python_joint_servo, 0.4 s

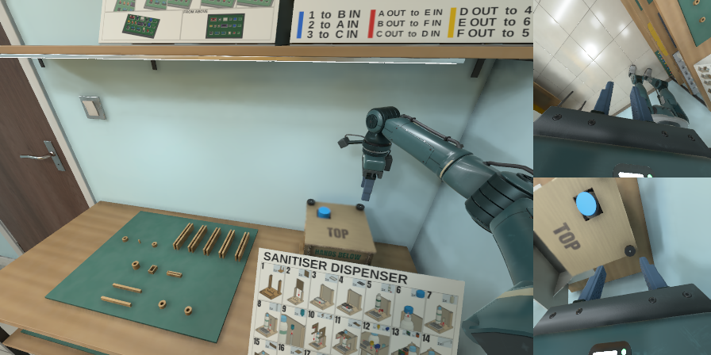R joints 76 60 -61 59 74 -100 129, 513 -533 303, 0 -2 -100, 73 -68 2, 60. L joints 144 82 -117 125 111 -108 44, 308 350 430, 0 0 -100, 0 -100 0, 31. Torso joints 500. Base. Head -24 30. Camera 112 -37 673, 79 -35 -50, -41 -91 0
right.servo_j([1.319, 1.042, -1.061, 1.026, 1.288, -1.745, 2.244])
right.gripper.move(0.060)
left.servo_j([2.520, 1.435, -2.044, 2.178, 1.941, -1.886, 0.773])
left.gripper.move(0.031)
torso.move(0.500)
base.move(0.000, 0.000, 0.000)
head.move(-0.419, 0.524)

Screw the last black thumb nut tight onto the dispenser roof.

right.servo_j([1.370, 1.094, -1.089, 1.144, 1.340, -1.804, 2.319])
left.servo_j([2.520, 1.433, -2.044, 2.177, 1.943, -1.887, 0.773])
head.move(-0.417, 0.527)
